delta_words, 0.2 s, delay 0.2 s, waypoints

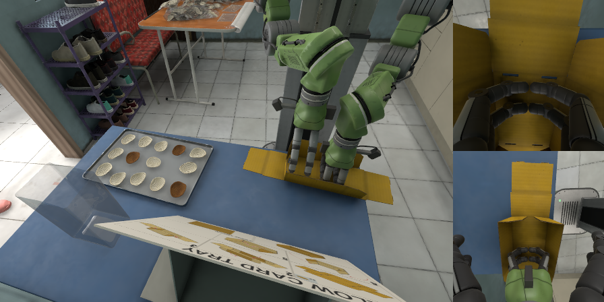R 183 448 431, 0 100 0, 27 0 96, 126, tips 18 -100 127, 18 101 130, -18 101 129, -18 -101 129. L 278 559 402, 0 100 -1, -28 -1 -96, 1, tips 18 9 128, 18 -8 128, -18 -8 128, -18 8 128. Base. Camera 555, -4 73 68, 100 5 0

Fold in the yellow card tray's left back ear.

R right 10 down 50 tipaway 0t500500500i500501499m500501499r500499499 L right 3 down 7 away 3 tipaway 0 open 5t500502503i500496503m500497503r500502503 B500500500
